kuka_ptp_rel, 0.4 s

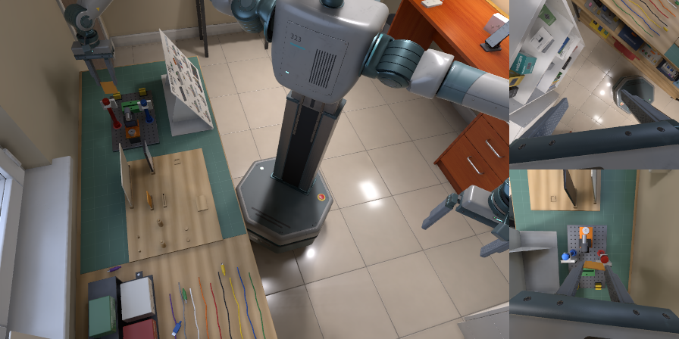R joints 54 104 -75 95 -80 67 -47, 336 -730 1027, 4 5 -100, 60 -80 -1, 51. L joints 146 84 -130 113 101 -102 29, 433 532 1218, 0 0 -100, 0 -100 0, 128. Torso joints 836. Base. Camera 930 214 1928, -49 -23 -84, -48 87 5

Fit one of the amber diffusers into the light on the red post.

R: PTP_REL {A1 -1.58, A2 -3.05, A3 -2.15, A4 -7.15, A5 1.95, A6 -2.42, A7 -9.06}
R: GRIP(46.2)
L: PTP_REL {A1 0.09, A2 0.16, A3 0.04, A4 0.08, A5 -0.05, A6 -0.12, A7 -0.02}
